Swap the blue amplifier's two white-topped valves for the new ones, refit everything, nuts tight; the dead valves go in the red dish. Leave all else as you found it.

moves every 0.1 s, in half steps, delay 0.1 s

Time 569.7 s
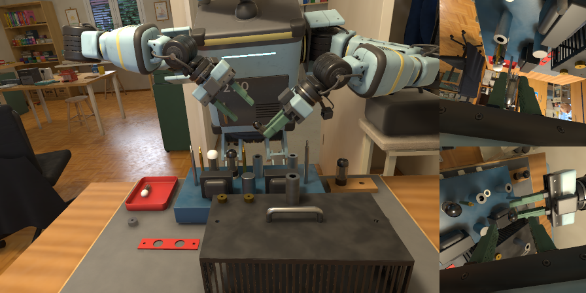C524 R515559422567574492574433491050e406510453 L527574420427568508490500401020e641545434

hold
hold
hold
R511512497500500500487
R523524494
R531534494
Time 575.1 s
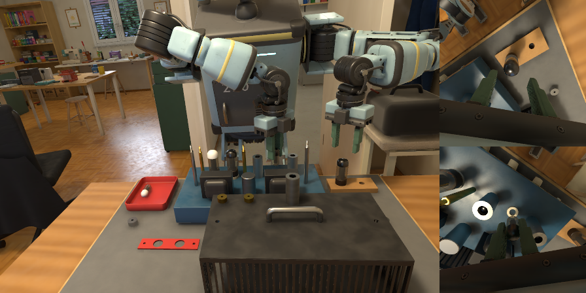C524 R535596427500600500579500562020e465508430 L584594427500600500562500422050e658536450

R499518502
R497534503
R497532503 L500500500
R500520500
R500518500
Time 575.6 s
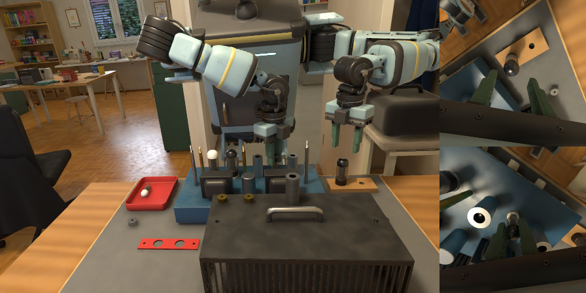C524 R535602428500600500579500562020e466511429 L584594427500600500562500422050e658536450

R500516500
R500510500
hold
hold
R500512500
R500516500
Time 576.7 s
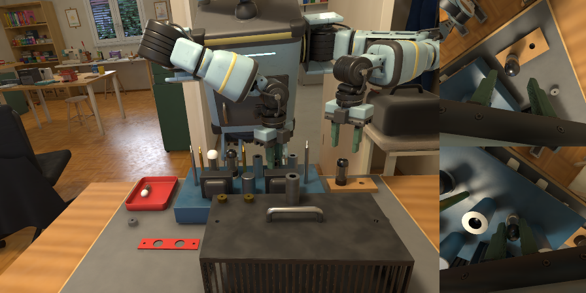C524 R535605428500600499579500562020e466514429 L584594427500600500562500422050e658536450

R500508500
R500500500
R500498500
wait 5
R500496500
hold
hold
R500496500500500500530
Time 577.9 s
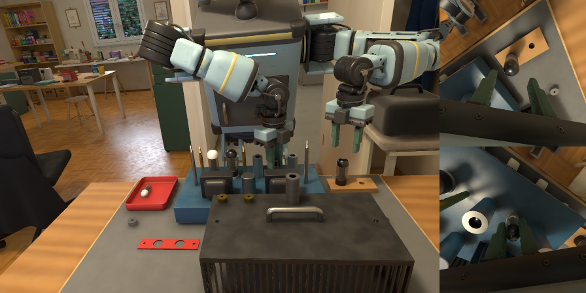C524 R535605428500600500579500562020e466514428 L584594427500600500562500422050e658536450

hold
hold
hold
hold
hold
R500490500e501488502
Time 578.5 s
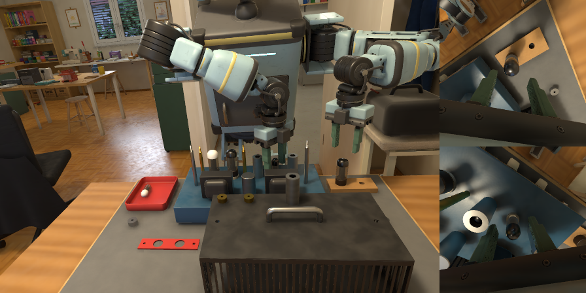C524 R535604428500600500579500562050e466514429 L584594427500600500562500422050e658536450

R500472500e497476503
R496448501e488470507
R489428501e476462510
R475416501e460448515
R453422505e442450519
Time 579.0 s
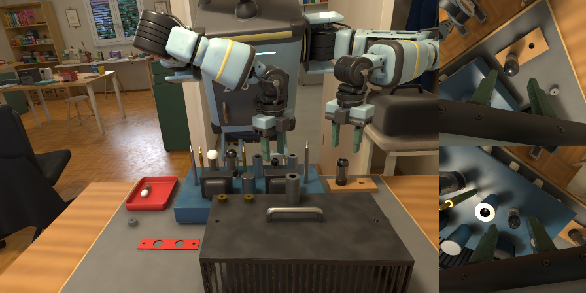C524 R534594428500600500579500562050e463507430 L584594427500600500562500422050e658535450

R429438506e421460521
R408466507e408474523
R400488508502500501500e401488525
R395498509e399494531
R402502509e407502533
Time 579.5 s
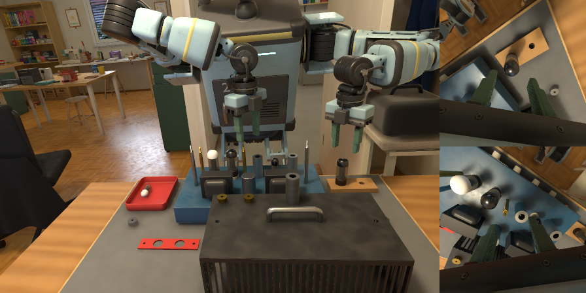C524 R514581429500600500579500562050e442498436 L584594427500600500562500422050e658536450

R406504508e414504537
R421502506e425504536
R443502504e448504528
R468502503
hold
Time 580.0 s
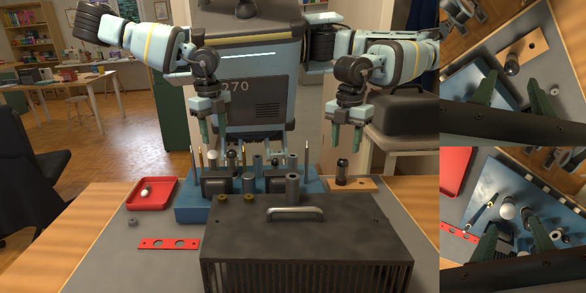C524 R492581432500600500578500562050e421499446 L584594427500600500562500422050e658536450

R498500499
hold
hold
hold
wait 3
R499518502500500500497 L499518502500500500497
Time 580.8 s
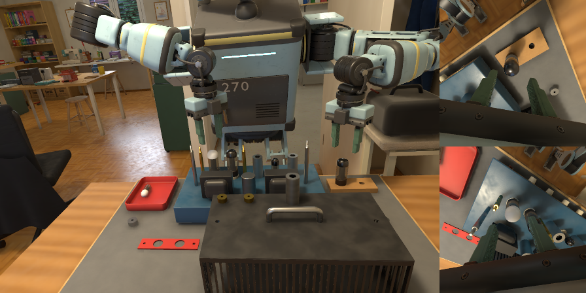C524 R490581432500600500579500562050e419499447 L584594427500600500562500422050e658536450

R499538502 L498538501
R500558500 L498556501
R500568500e513534479 L499566502
R500560500e511526482 L499560502
R500540500 L500542500
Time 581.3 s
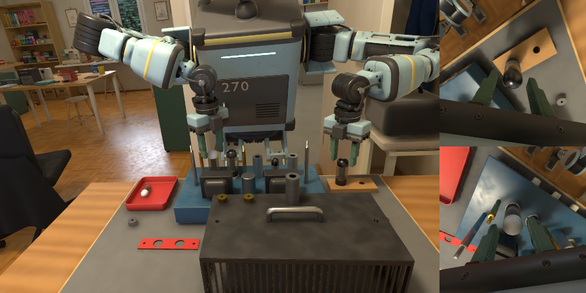C524 R490594432500600501579500562047e421505443 L584607428500600500562500422047e657540450

R499520502 L500520500
L500506500
R500500500
hold
R500500500500500500460 L500500500501500498460
R500500500500500500460 L500500500501500498460
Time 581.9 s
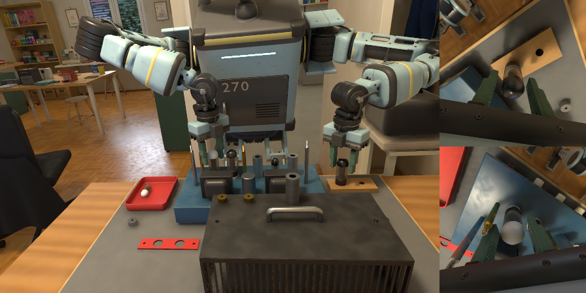C524 R490598432500600500579500562047e422507442 L583611428499600500562500422047e656543450

R500500500500500500460 L500500500500500500460
R500500500500500500468 L502500501500500500490
R500498500 L500496500500500500490
R500490500 L500480500500500500490
R500478500 L500460500
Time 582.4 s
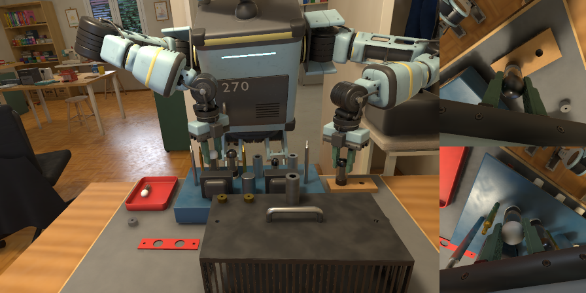C524 R490598432500600500579500562031e422508442 L583611428500600500562500422031e656543449

R500458500 L500434500e502466499
R500440500 L496412501
R500424500 L485402500
R498406499e487450532 L470402502
R496396499e483448537 L441420502
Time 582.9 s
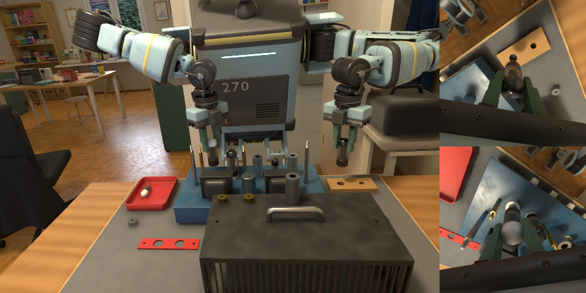C524 R490586432500600500579500562031e420501445 L582592428500600500562500422031e656535448

R488396499502502501500e480454540 L418440503500500500500
R459412498505512504500 L401456504
R426434495510522507500 L394464504
R404466495514530508500e438518547 L392470506e397478426
R393494496516532509500e436540542 L393470504e395474438
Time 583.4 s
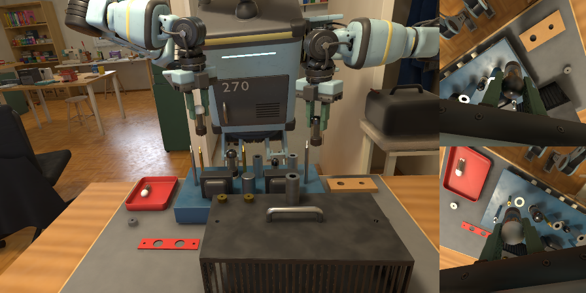C524 R482562432498600504583500555031e412492457 L561577429501600500562500422031e638528429

R396520499522534511500 L394470504e394474448
R408540502529534515500 L394470504e391476458
R429562506541534516500 L396474505e395478467
R447578510552532515500 L394480504e395482475
R457588510559532513500 L395488503e390486484
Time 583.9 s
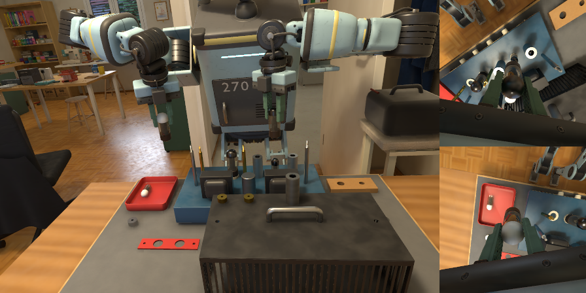C524 R457568432493595530596499526031e401502463 L533569431501600500562500422031e608521417

R464590510559532511500 L393492502e394486492
R470584510558532507500 L393496504e396492499
R476576510553530503500 L392502506
R479576506537520501500 L399518504
R482578503521510500500 L410538503
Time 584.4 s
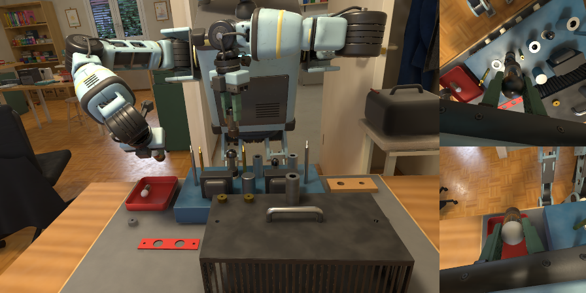C524 R448590435503565576600500497031e407520450 L504567432501600501562500422031e578519415

R489566501 L441564502
R496548499500502500500 L471582500498500501500
R501524498 L492572498
L500550500e502520499
L502526501
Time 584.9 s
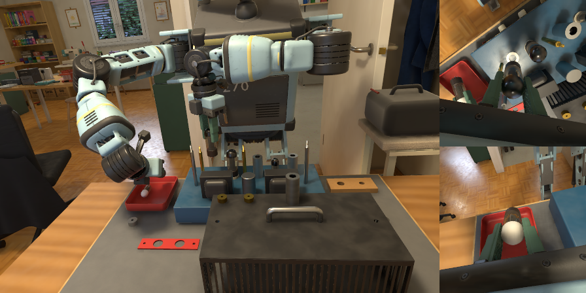C524 R445605435507557582600500491031e410531446 L490583433500600500562500422031e565527417

hold
hold
hold
R499518502 L500514500
R499538502e510516493 L499530502
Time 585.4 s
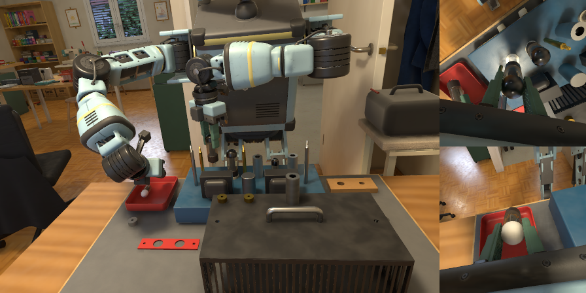C524 R445605435507558581600500491031e410531447 L490586433500600500562500422031e565528417

R499544502 L501540502
R500540500500502500500 L502540501
R500532500 L502532501
R500522500500502500500 L500520500
R500510500 L500514500
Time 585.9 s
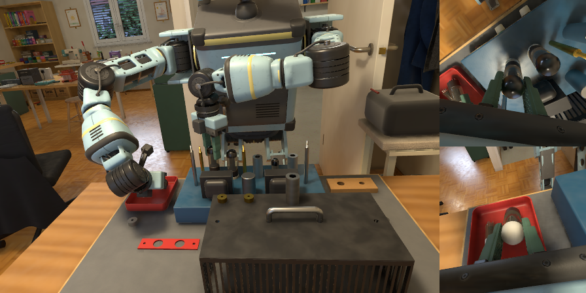C524 R445615435508557582600500490031e412537445 L490595434500600500562500422031e565534417

L500514500
L500510500
hold
hold
L500510500
L500516500
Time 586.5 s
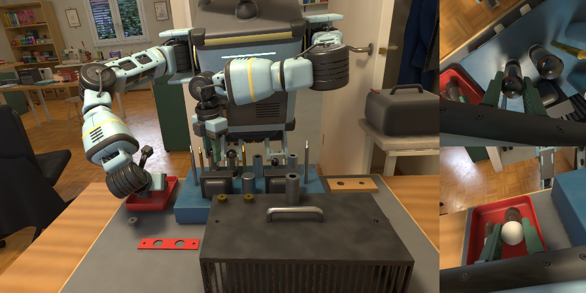C524 R445616435508556582599500490031e413538444 L490597434500600500562500422031e565535417

L502520501
L502522501
hold
hold
hold
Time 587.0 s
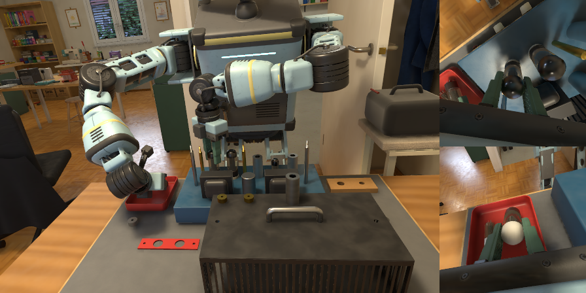C524 R445616435508556582599500490031e413538444 L490598433500600499562500422031e565536418

L501506502
L501496502
hold
L501494502
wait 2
R500500500500500500500 L500500500500500500500
hold
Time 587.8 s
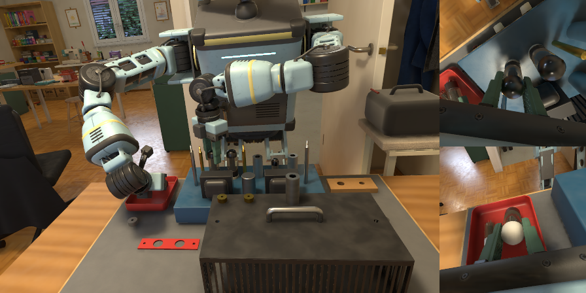C524 R445616435509556582599500490031e413538444 L490598433500600499562500422031e565536417

hold
hold
R500500500500500500519 L500500500500500500519
hold
hold
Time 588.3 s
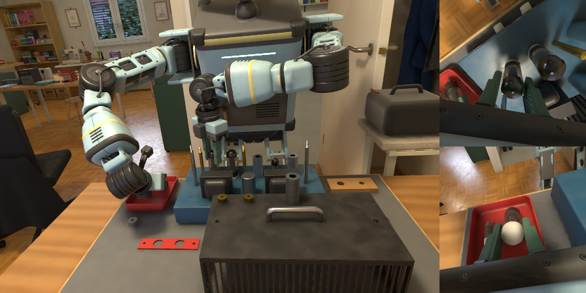C524 R445616435509556582599500490039e413538444 L490598433499600499562500422043e565536417

hold
hold
R500488500498500501500 L501484502501500498500
R500472500 L501464502
R504450487492490500500 L506438495
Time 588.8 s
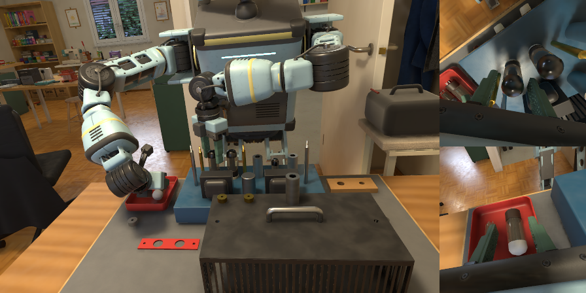C524 R445614435508557582599500490050e412537445 L490596434500600500562500422050e565535417

R505438470484474499500 L513422485502502501500
R511448443473456498500e527446481 L532426461502512501500
R515474421466442496500e544456471 L551450440502526501500
R521494406459432490500e546468472 L562470424500534500500
R523504400459426484500e537474480 L565480419501534498500
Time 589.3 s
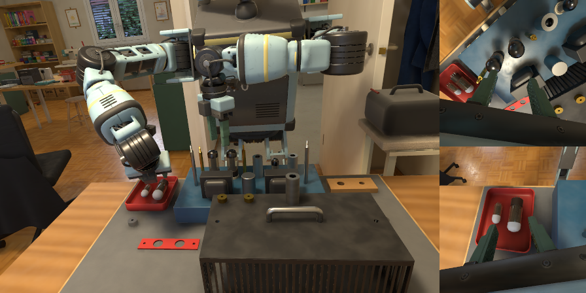C524 R447603421483574565597500526050e416526442 L498580424499600500552501414050e573527415

R526510397461426478500e532482482 L566486417501534498500
R528512398464426473500 L566488417500534500500
R532516399468426468500 L567488415500532500500
R531524407471426464500 L568490418500532500500e549490502
R531538417476430462500 L566488417498534499500e545490503
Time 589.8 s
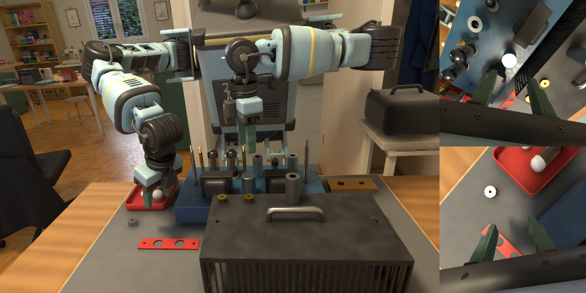C524 R455606394475595519557499582050e423522438 L515576401500600501523501403050e590526414

R529552429482434461500 L565488419498534499500e539494503
R522554448489444468500 L565490421501532498500
R515540465493460475500 L562488424500530500500
R507526483498480485500 L548492441500524500500
R501512496500494494500 L535494458498516499500
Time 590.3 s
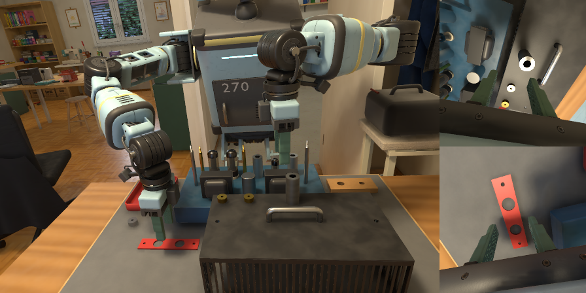C524 R461617380498600500511500599050e421532438 L532573380500600501494501400050e600525415

L519496478498510499500
L507498492
R500500500500500500500
hold
L500502500500500500492
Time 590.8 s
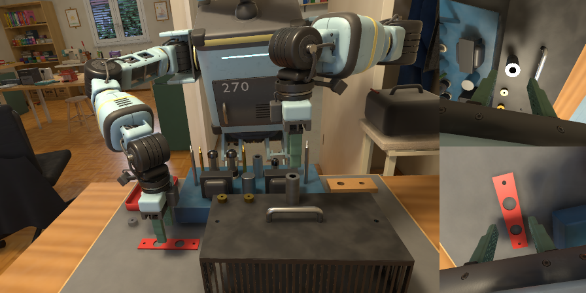C524 R461618379500600500510500600050e421533439 L535572376500600500488500401050e601525415

L500512500
L500526500
L500542500
L500556500
L500552500e502520501
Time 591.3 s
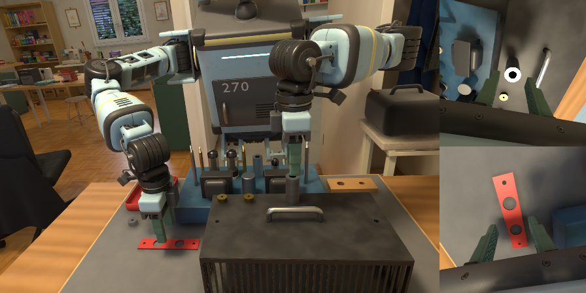C524 R461617379500600500510500599050e421533439 L535579376500600500488500401042e601527415

L500540500
L500522500
R499502502
hold
hold
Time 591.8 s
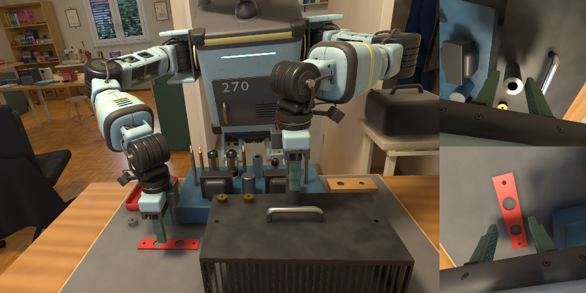C524 R461618379500600500510500599050e421533439 L535587376500600500488500401042e601531415

L500500500500500500460
L500500500500500500460
L500500500500500500467
hold
L500496500
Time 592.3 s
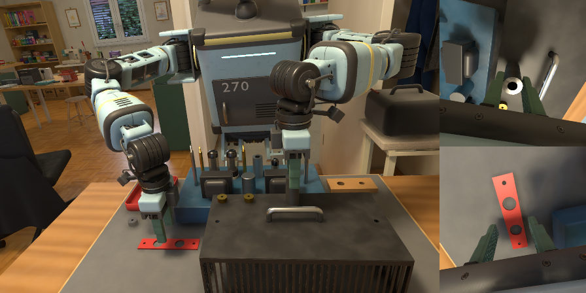C524 R461618379500600500510500599050e421533439 L535586376500600500488500401028e601531415

L499480502
L498466514
L498464541
L499472568
L499484587e535488508
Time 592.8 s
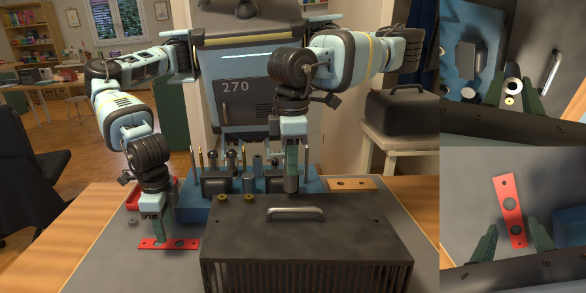C524 R461618379500600500510500599050e421533439 L535580382500600500488500401028e603529415

L499494598
L498500599
L498502599
L498502599
L497502597e506496502
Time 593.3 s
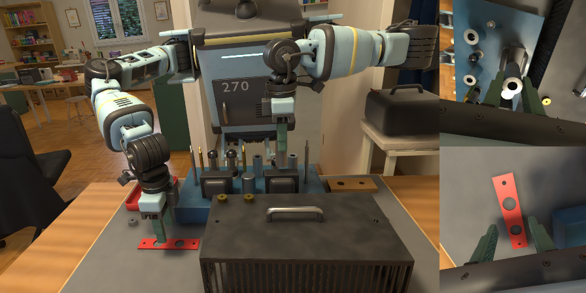C524 R461618379500600500510500599050e421533439 L535579407500600499488499401028e611528417

L496504591e500494500
L498506579
L499512554
L499516531
L499512512
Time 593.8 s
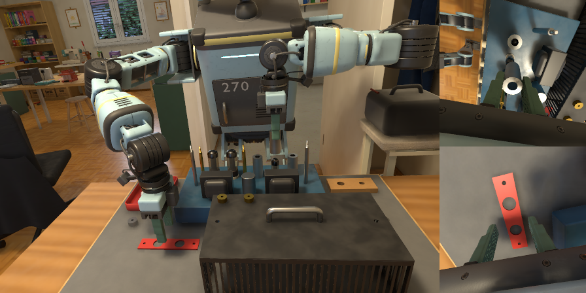C524 R461617380500600500510500599050e421533439 L535581427500600500488500401028e612528417

hold
hold
L500518500
L500540500
L500556500
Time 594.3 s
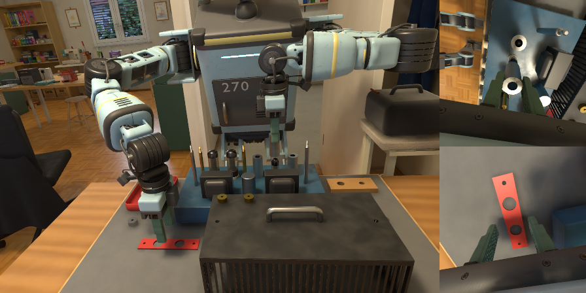C524 R461617379500600500510500599050e421533439 L535584428500600500488500401028e611530417

L501560498
L501556498
L502544501
L502532501
L500526500e498506499
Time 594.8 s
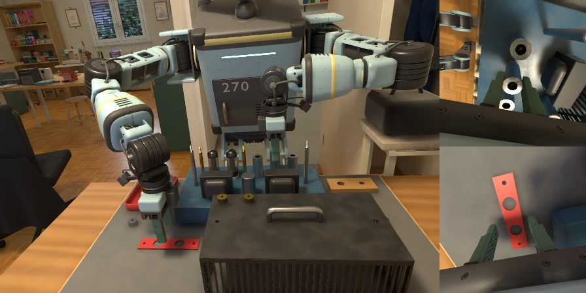C524 R461618379500600500510500599050e421533439 L535598428500600500488500401028e611538417

L500522500
L500520500
L500520500
hold
L500520500501498498500
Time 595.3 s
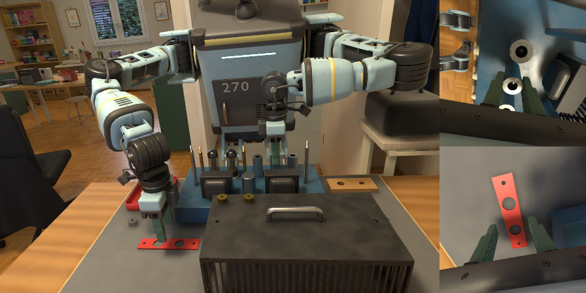C524 R461617380500600500510500599050e421533439 L535600428500600500488500401028e611539417

hold
hold
L500508500
L500500500
L500498500500500500500
hold
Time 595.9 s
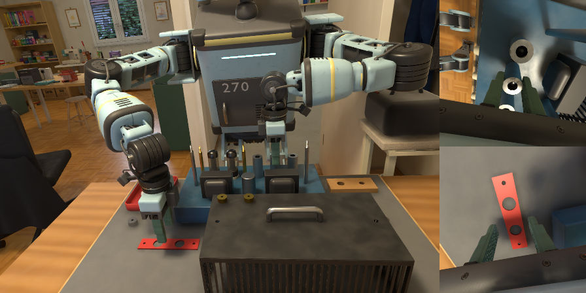C524 R461618380500600500510500600050e421534439 L535600428500600500488500401028e611539417

L500496500
hold
R500502500500500500496
R500514500
R502526501e509510496
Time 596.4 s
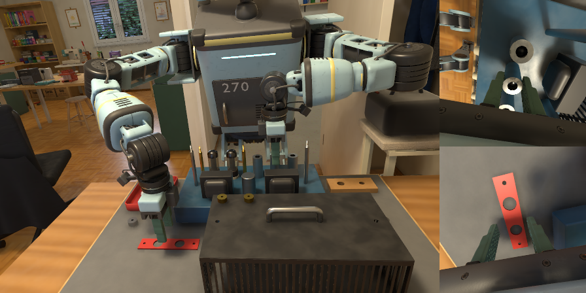C524 R461618379500600500510500599046e421533439 L535600428500600500488500401028e611539417

R501536502e512514493
R502538501
R499532502
R500518500
R500510500
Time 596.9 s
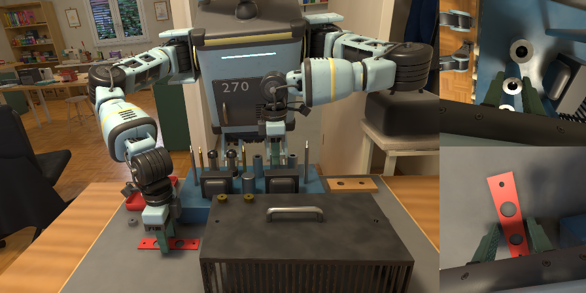C524 R461626379500600500510500599046e423537438 L535600428500600500488500401028e611539417

hold
hold
L500500500
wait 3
R500500500500500500460 L500500500500500500522
R500500500500500500460
R500500500500500500460
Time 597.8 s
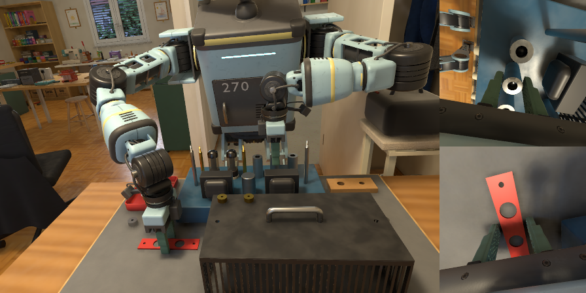C524 R461627379500600500510500599036e423538438 L535600428500600500488500401039e611539417

R500500500500500500490
R500498500500500500490 L500498500
R500486500500500500490 L500482500
R500468500 L500462500
R500440500 L499452502
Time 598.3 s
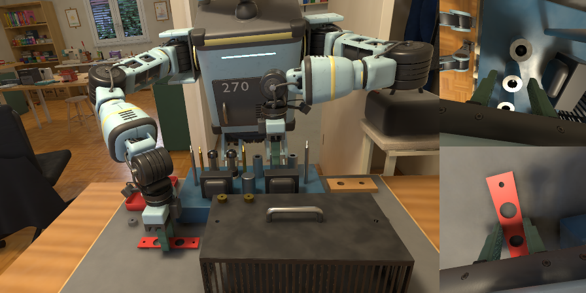C524 R461625379500600500510500599033e423538438 L535598428500600500488500401050e611538417

R501416502 L499454502
R508398509e480438513 L500470500
R515394521e482434513
R523396534e483442514
R529402544e482442520 L500500500
